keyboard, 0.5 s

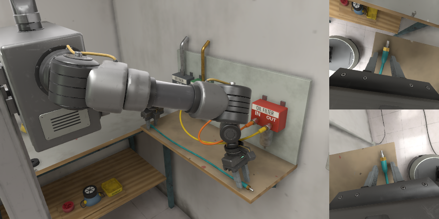R 237 700 777, 22 96 -19, -77 5 -64, 35. L -120 701 1247, -13 96 26, 80 -5 59, 35. Camera 720, -3 44 90, 100 7 0

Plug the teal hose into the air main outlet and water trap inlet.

R> f4 x35 L> f5 x35
